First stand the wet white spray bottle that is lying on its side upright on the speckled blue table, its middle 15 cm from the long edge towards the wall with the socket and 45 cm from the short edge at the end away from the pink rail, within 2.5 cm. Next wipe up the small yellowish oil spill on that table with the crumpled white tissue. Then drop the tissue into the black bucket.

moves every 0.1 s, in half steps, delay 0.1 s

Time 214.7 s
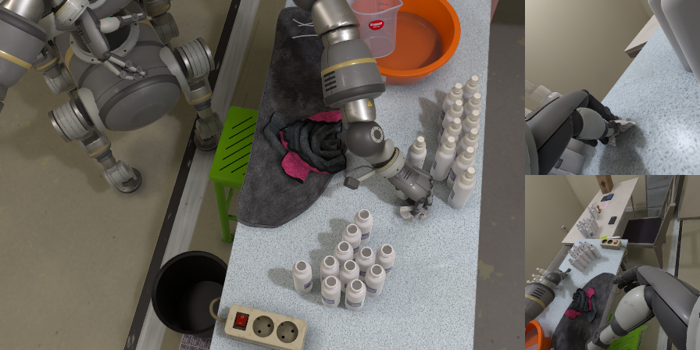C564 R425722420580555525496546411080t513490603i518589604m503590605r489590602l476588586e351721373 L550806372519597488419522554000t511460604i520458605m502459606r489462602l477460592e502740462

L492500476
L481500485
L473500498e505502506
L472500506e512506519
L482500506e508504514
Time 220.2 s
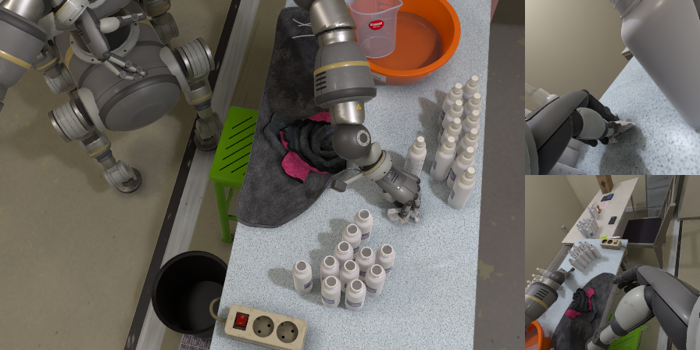C564 R425722420580555525496546411080t513490603i518589604m503590605r489590602l476588586e351721373 L543806372519597488419523554000t511460604i520458605m502459606r489462602l477460592e503740464

L525500506
L518500501
hold
hold
hold
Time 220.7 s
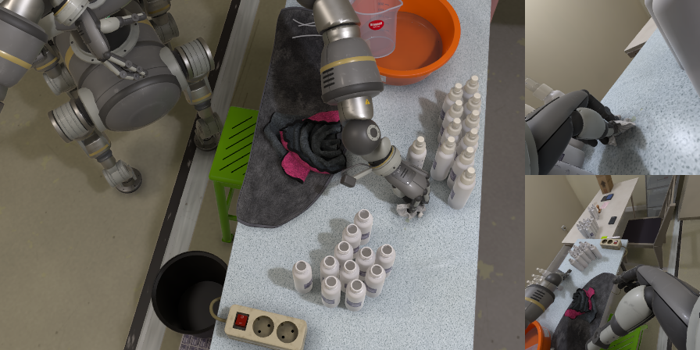C564 R425722420580555525496546411080t513490603i518589604m503590605r489590602l476588586e351721373 L548806374519597488419523554000t511460604i520458605m502459606r489462602l477460592e503741465

hold
hold
L502500499
L511500491
L521500481
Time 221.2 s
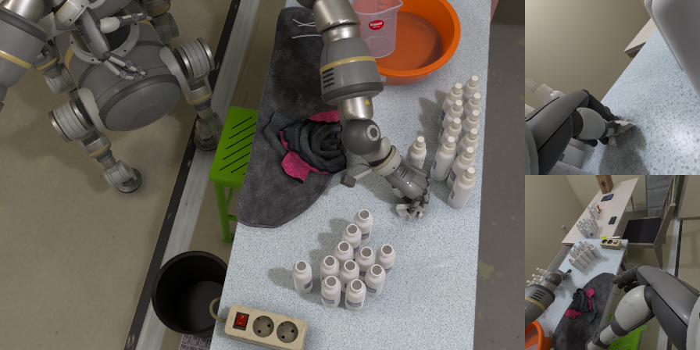C564 R425722420580555525496546411080t513490603i518589604m503590605r489590602l476588586e351721373 L548806374519597488419523554000t511460604i520458605m502459606r489462602l477460592e503741465

L516500475
L505500474
L491500479
L482500486
L473500498
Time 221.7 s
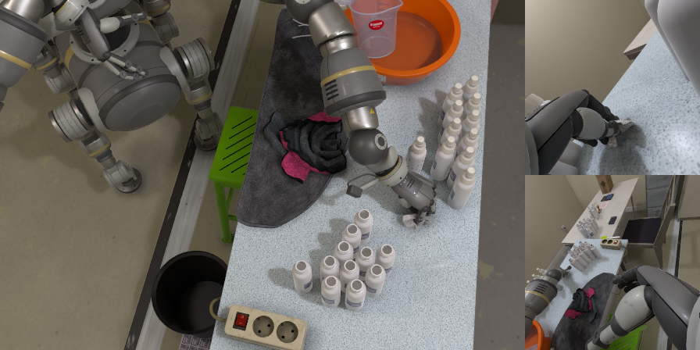C564 R425722420580555525496546411080t513490603i518589604m503590605r489590602l476588586e351721373 L550806368519597488419522555000t511460604i520458605m502459606r489462602l477460592e500743458

L469500509
L475500520
L485500527
L497500525
L507500522
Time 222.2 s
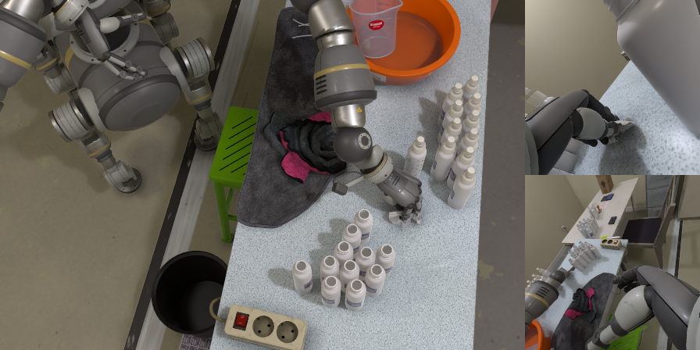C564 R425722420580555525496546411080t513490603i518589604m503590605r489590602l476588586e351721373 L543806370519597488419523555000t511460604i520458605m502459606r489462602l477460592e502740462

L520500513
L530500502
L530500490
L525500480
L516500475
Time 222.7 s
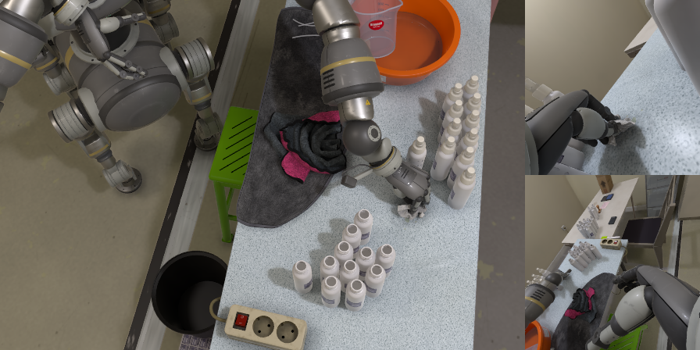C564 R425722420580555525496546411080t513490603i518589604m503590605r489590602l476588586e351721373 L549806373519597488419523554000t511460604i520458605m502459606r489462602l477460592e502741463

L505500474
L490500480
L479500486
L473498498
L470500510
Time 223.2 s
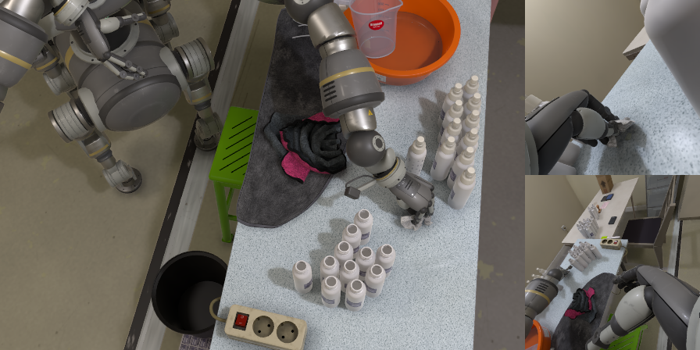C564 R425722420580555525496546411080t513490603i518589604m503590605r489590602l476588586e351721373 L549806367519597488419522554000t511460604i520458605m502459606r489462602l477460592e499742457

L476500521
L484500525
L497500525
L508502524
L520500513
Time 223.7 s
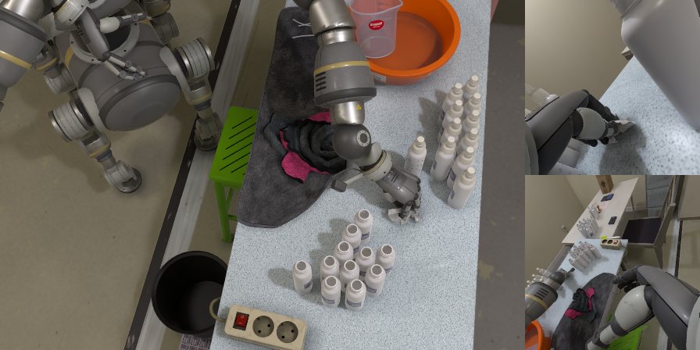C564 R425722420580555525496546411080t513490603i518589604m503590605r489590602l476588586e351721373 L543806372519597488419523554000t511460604i520458605m502459606r489462602l477460592e502739463

L528500501
L529500488
L525500480
L516500475
L505500474
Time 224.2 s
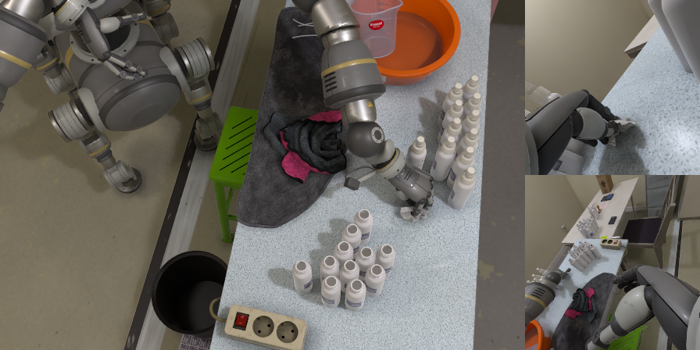C564 R425722420580555525496546411080t513490603i518589604m503590605r489590602l476588586e351721373 L550806372519597488419522554000t511460604i520458605m502459606r489462602l477460592e502741462

L490500477
L477500487
L472500499
L471500512
L476500521
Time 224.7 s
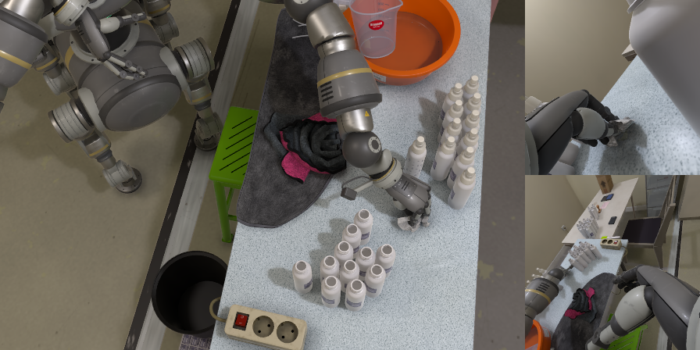C564 R425722420580555525496546411080t513490603i518589604m503590605r489590602l476588586e351721373 L548806367519597488419523555000t511460604i520458605m502459606r489462602l477460592e499741458

L483498523
L489492516
L498482504
L505476491500506500500
L513476480501514502500
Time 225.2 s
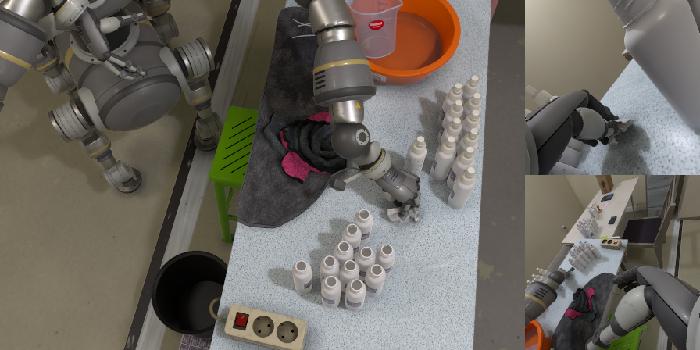C564 R425722420580555525496546411080t513490603i518589604m503590605r489590602l476588586e351721373 L543804372519597488419523554000t511460604i520458605m502459606r489462602l477460592e502738463

L520478470501520502500
L523480465500524500500
L521484469500522500500
L515488476500518500500
L507492487499510498500
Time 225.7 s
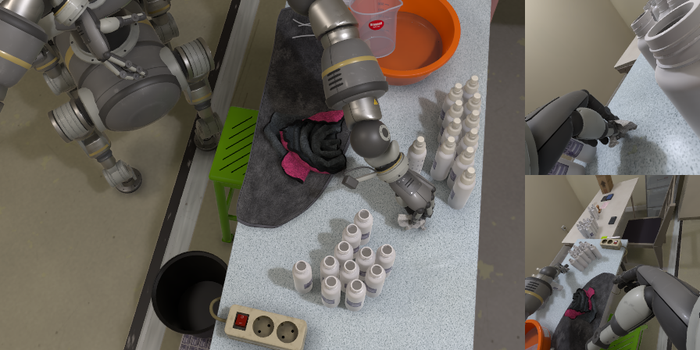C564 R425722420580555525496546411080t513490603i518589604m503590605r489590602l476588586e351721373 L548798364516598485430522568000t511460604i520458605m501459606r489462602l477460592e500739459

hold
hold
hold
hold
hold
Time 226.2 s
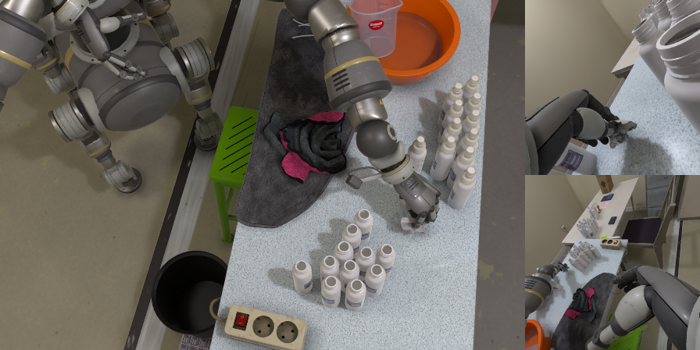C564 R425722420580555525496546411080t513490603i518589604m503590605r489590602l476588586e351721373 L548797362516597484433523571000t511460604i520458605m501459606r489462602l477460592e499740458

hold
L494510505500498500500
L487522510500496500500
L484530512500496500500
L485530509500496500500
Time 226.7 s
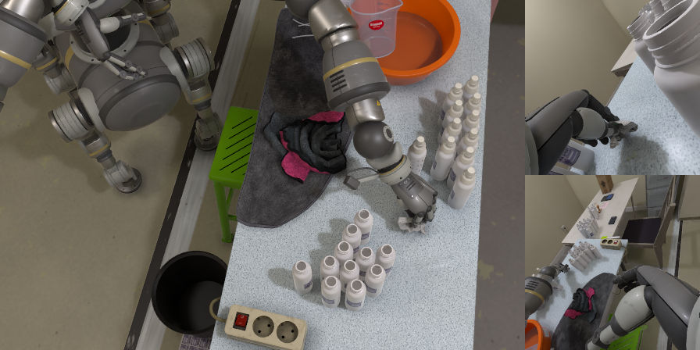C564 R425722420580555525496546411080t513490603i518589604m503590605r489590602l476588586e351721373 L547799363516597484432523570000t511460604i520458605m501459606r489462602l477460592e500740458

L489528506501496502500
L490522503500496500500
L478514494
L467504490
L463500498
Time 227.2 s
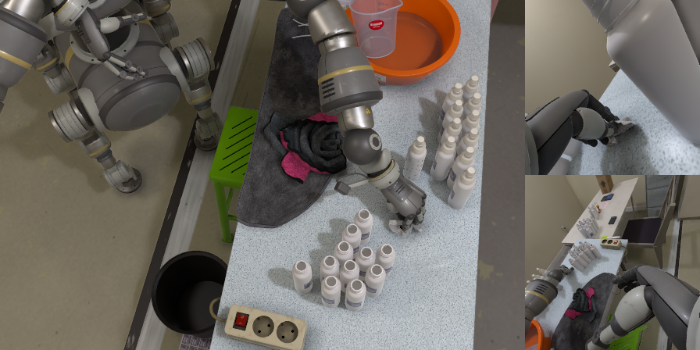C564 R425722420580555525496546411080t513490603i518589604m503590605r489590602l476588586e351721373 L544806365517597485430523568000t511460604i520458605m501459606r489462602l477460592e500741459

L467500513
L478500530e518494534
L491500537
L511500537
L524500532
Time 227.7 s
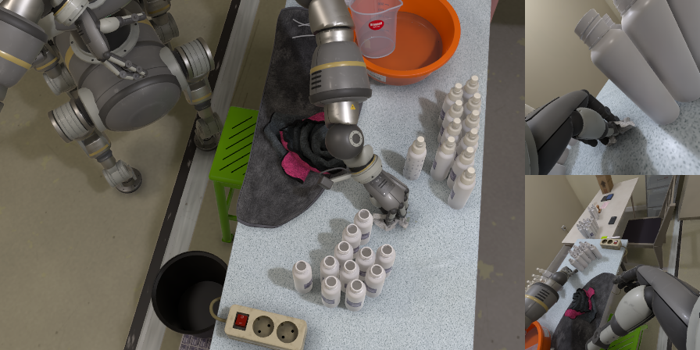C564 R425722420580555525496546411080t513490603i518589604m503590605r489590602l476588586e351721373 L536806369517597485430523568000t511460604i520458605m501459606r489462602l477460592e503739465

L533500517
L537500499
L533502480
L523500467
L508500461
